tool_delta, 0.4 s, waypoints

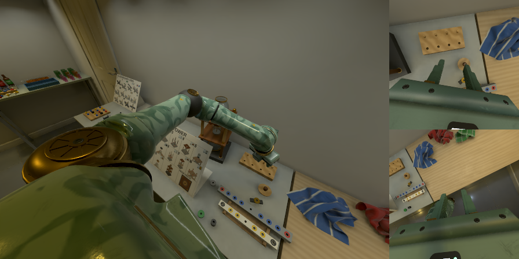R 484 202 -202, 30 92 24, 62 0 -78, 34. L 326 507 373, 40 90 20, 48 -2 -88, 46. Base. Head 51 40. Camera 703, 0 65 76, 100 0 0

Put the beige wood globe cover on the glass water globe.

R500501500 L464570600496507510500 B500500500
